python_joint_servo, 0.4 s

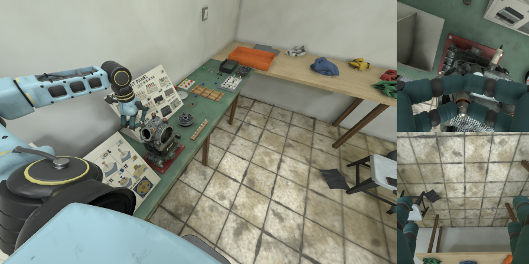R joints -13 92 31 128 90 -87 -51, 419 -340 1137, 34 0 -94, 0 100 0, 112, tips 19 -66 131, 19 66 131, -19 66 131, -19 -66 131. L joints 52 102 -59 111 94 -81 -150, 354 483 1021, 0 1 -100, 94 33 0, 0, tips 19 6 106, 19 -5 105, -19 -12 109, -19 12 109. Torso joints 767. Base. Head 31 49. Camera 119 41 1465, 56 34 -75, 52 -85 0
right.servo_j([-0.232, 1.598, 0.541, 2.235, 1.568, -1.525, -0.890])
right.gripper.move(0.112)
right.move_thumb(0.019, -0.066, 0.131)
right.move_index(0.019, 0.066, 0.131)
right.move_middle(-0.019, 0.066, 0.131)
right.move_ring(-0.019, -0.066, 0.131)
left.servo_j([0.901, 1.783, -1.032, 1.940, 1.645, -1.416, -2.618])
left.gripper.move(0.000)
left.move_thumb(0.019, 0.006, 0.106)
left.move_index(0.019, -0.005, 0.105)
left.move_middle(-0.019, -0.012, 0.109)
left.move_ring(-0.019, 0.012, 0.109)
torso.move(0.767)
base.move(0.000, 0.000, 0.000)
head.move(0.548, 0.850)

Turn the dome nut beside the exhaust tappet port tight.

left.servo_j([0.901, 1.783, -1.032, 1.940, 1.644, -1.414, -2.615])
left.gripper.move(0.010)
left.move_thumb(0.019, 0.018, 0.108)
left.move_index(0.019, -0.017, 0.107)
left.move_middle(-0.019, -0.012, 0.107)
left.move_ring(-0.019, 0.012, 0.107)
